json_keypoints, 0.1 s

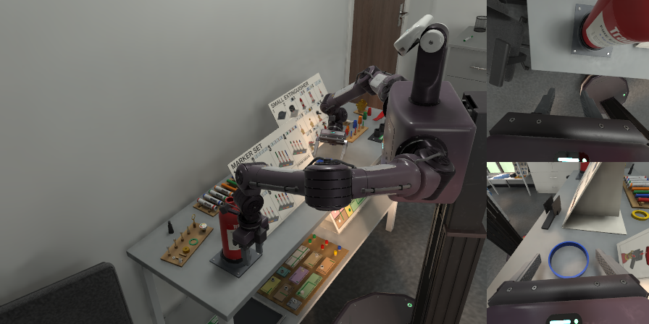R 288 -512 44, 20 82 -54, 97 -23 0, 108. L 513 219 151, -1 0 -100, -50 -87 0, 50. Base. Camera 332 1135 1084, 17 -82 -54, -99 -16 -7
{"right": {"points": [264.6, -610.2, 109.4, 226.1, -497.3, 43.9, 350.7, -527.4, 44.2]}, "left": {"points": [513.5, 219.3, 270.8, 495.4, 188.9, 150.9, 530.1, 249.5, 150.6]}, "base": [0.0, 0.0, 0.000]}

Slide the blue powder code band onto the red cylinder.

{"right": {"points": [265.8, -603.3, 97.1, 227.2, -490.5, 31.6, 351.9, -520.6, 31.9]}, "left": {"points": [513.7, 219.2, 270.8, 495.5, 188.8, 150.9, 530.3, 249.4, 150.6]}, "base": [0.0, 0.1, 0.000]}
